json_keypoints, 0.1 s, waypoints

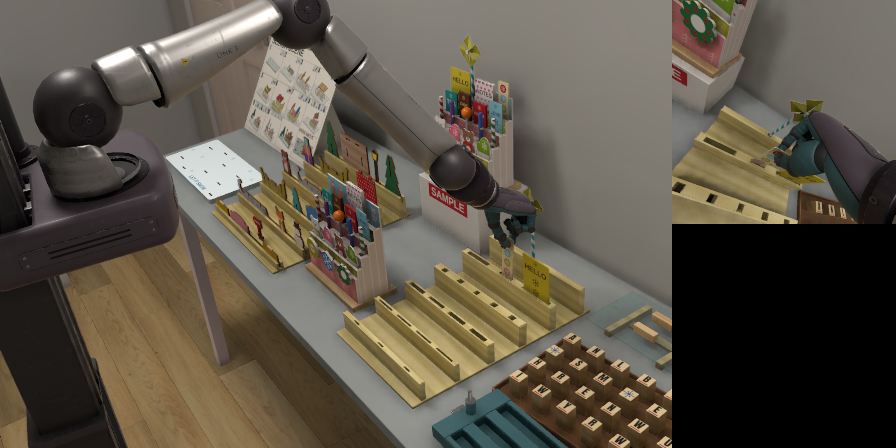R 723 -15 136, 5 1 -100, 99 10 5, 0, tips 15 39 125, 16 56 125, 7 43 74, -10 40 66, -21 39 60. Base. Camera 81 -1037 917, 25 82 -51, 92 -36 -13
{"arm": {"points": [717.1, -15.4, 255.5, 713.3, -15.5, 135.1, 733.2, -13.6, 136.2], "thumb": [15.1, 39.3, 124.7], "index": [16.3, 55.8, 125.5], "middle": [6.7, 43.2, 73.9], "ring": [-9.6, 40.2, 65.8], "little": [-20.9, 39.2, 59.8]}, "base": [0.0, 0.0, 0.000]}

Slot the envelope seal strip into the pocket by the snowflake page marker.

{"arm": {"points": [718.0, -15.0, 264.2, 713.7, -15.2, 143.8, 733.7, -13.4, 144.8], "thumb": [15.1, 42.6, 124.7], "index": [16.8, 51.1, 124.7], "middle": [6.6, 43.5, 73.1], "ring": [-9.7, 39.4, 65.3], "little": [-21.5, 39.2, 59.0]}, "base": [-0.6, 0.0, 0.000]}
